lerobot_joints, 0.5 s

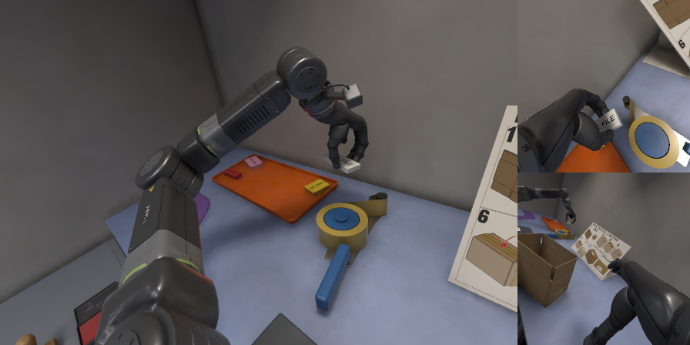R joints 49 71 18 94 123 -103 -17, 385 -401 1038, 0 42 -91, 61 72 33, 96, tips 14 -27 114, 21 121 114, 4 121 116, -13 122 112, -28 116 93. L joints 126 81 -87 101 84 -86 19, 486 459 962, -9 6 -99, -100 -3 9, 30, tips 15 -24 124, 24 -69 125, 7 -70 125, -10 -42 56, -22 -41 51. Torso joints 143. Base. Head 64 24. Camera 150 83 1242, 29 82 -49, 88 -43 -20
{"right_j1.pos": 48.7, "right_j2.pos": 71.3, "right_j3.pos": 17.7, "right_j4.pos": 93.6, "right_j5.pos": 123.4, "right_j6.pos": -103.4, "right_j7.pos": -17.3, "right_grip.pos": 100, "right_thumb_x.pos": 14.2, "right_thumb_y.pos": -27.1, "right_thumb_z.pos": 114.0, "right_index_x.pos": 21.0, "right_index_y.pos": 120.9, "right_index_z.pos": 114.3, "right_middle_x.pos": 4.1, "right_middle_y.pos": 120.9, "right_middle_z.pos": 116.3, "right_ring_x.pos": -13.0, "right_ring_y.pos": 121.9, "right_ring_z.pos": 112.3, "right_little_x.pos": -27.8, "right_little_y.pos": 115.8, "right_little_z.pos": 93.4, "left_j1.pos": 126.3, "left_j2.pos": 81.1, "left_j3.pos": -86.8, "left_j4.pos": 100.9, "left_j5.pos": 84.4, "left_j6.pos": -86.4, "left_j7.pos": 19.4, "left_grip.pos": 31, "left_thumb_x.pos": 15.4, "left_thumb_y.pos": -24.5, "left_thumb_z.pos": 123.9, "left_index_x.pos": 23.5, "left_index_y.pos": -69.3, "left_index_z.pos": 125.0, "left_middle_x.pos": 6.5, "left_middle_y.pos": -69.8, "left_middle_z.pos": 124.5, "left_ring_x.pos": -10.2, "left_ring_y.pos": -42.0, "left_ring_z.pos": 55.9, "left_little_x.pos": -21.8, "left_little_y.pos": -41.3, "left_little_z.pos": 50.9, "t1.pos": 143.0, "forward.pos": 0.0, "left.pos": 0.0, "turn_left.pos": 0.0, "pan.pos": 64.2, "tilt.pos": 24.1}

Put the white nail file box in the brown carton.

{"right_j1.pos": 49.4, "right_j2.pos": 71.8, "right_j3.pos": 17.4, "right_j4.pos": 93.5, "right_j5.pos": 123.9, "right_j6.pos": -103.4, "right_j7.pos": -17.1, "right_grip.pos": 100, "right_thumb_x.pos": 15.4, "right_thumb_y.pos": -27.5, "right_thumb_z.pos": 113.6, "right_index_x.pos": 21.0, "right_index_y.pos": 120.8, "right_index_z.pos": 114.3, "right_middle_x.pos": 4.2, "right_middle_y.pos": 120.9, "right_middle_z.pos": 116.3, "right_ring_x.pos": -12.9, "right_ring_y.pos": 121.2, "right_ring_z.pos": 112.0, "right_little_x.pos": -28.8, "right_little_y.pos": 117.4, "right_little_z.pos": 91.4, "left_j1.pos": 132.0, "left_j2.pos": 66.0, "left_j3.pos": -86.1, "left_j4.pos": 109.1, "left_j5.pos": 93.4, "left_j6.pos": -92.3, "left_j7.pos": 31.2, "left_grip.pos": 16, "left_thumb_x.pos": 18.3, "left_thumb_y.pos": -54.3, "left_thumb_z.pos": 113.6, "left_index_x.pos": 21.6, "left_index_y.pos": -53.0, "left_index_z.pos": 120.1, "left_middle_x.pos": 5.9, "left_middle_y.pos": -55.6, "left_middle_z.pos": 119.5, "left_ring_x.pos": -10.4, "left_ring_y.pos": -42.2, "left_ring_z.pos": 55.8, "left_little_x.pos": -21.3, "left_little_y.pos": -41.3, "left_little_z.pos": 50.7, "t1.pos": 140.7, "forward.pos": 0.0, "left.pos": 0.0, "turn_left.pos": 0.0, "pan.pos": 64.2, "tilt.pos": 24.1}
